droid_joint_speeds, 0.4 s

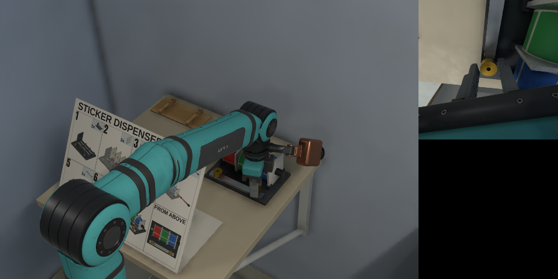R joints 14 -2 113 0 70 70, 596 -129 860, -1 0 -100, 99 12 -1, 32. Base. Camera -402 -466 1946, 69 32 -65, 38 -92 -5

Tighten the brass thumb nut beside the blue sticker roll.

[0.01, 0.00, 0.00, 0.01, -0.01, -2.02, 0.71, 0.000, 0.000, 0.000]
